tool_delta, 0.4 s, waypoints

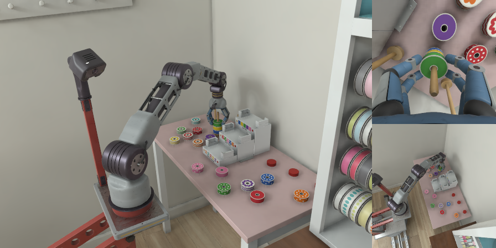R 131 775 1603, 0 100 0, -95 0 32, 45, tips 19 -31 146, 18 30 146, -18 30 146, -18 -30 146. Base. Camera 856, -3 44 90, 100 6 0

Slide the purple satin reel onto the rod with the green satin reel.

R514502469500500502529t499485501i500516501m500515501r500485501 B500500500
